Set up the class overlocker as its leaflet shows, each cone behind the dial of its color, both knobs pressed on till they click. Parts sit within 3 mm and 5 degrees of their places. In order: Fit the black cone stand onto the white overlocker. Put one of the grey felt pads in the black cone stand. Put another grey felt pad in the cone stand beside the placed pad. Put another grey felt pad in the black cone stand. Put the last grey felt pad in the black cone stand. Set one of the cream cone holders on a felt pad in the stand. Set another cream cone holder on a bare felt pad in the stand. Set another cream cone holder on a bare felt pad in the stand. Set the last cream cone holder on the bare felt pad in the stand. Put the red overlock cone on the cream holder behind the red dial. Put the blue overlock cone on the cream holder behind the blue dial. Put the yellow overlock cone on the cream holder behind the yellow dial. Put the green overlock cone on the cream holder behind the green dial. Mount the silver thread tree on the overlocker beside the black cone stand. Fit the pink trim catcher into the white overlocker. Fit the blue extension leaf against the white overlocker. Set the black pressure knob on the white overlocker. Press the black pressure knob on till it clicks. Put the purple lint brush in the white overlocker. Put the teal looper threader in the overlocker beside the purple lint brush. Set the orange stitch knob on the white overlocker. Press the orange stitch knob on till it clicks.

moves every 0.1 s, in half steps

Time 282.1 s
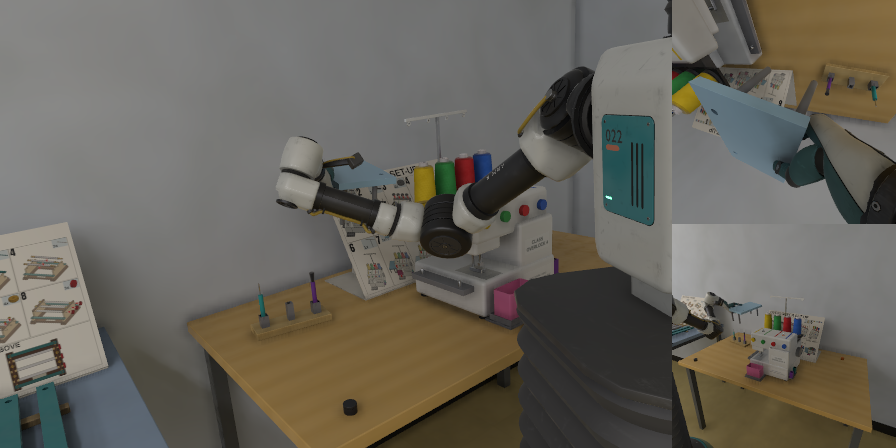C514 R493550547516483597499599517009t515535624i523559626m507558625r490543556l478542551e549568482

R555598483500492500500t500529486i497481492m498488494
R556600482500492497500
R559598482500492497500
R560596480499492499500
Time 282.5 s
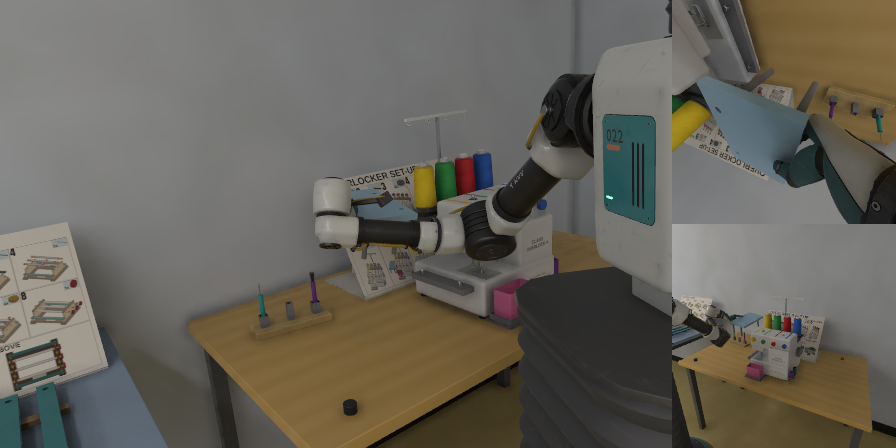C514 R503571544511483598499599517009t515535624i522560626m505558625r490543556l478542551e569573487

R562592479499492499500
R565592479499492499500
R566590477500492497500
R569588477500490497500t499529487m500487493
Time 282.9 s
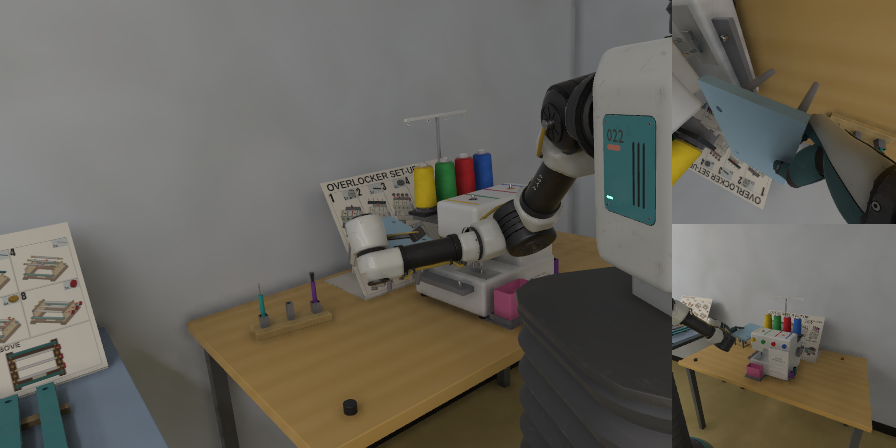C514 R515590540505484599499599516009t515535624i521560626m505558625r490543556l478542551e587573489

R572586477500490497500
R572582477499490499500
R567572479497488497500
R556556482498488496500
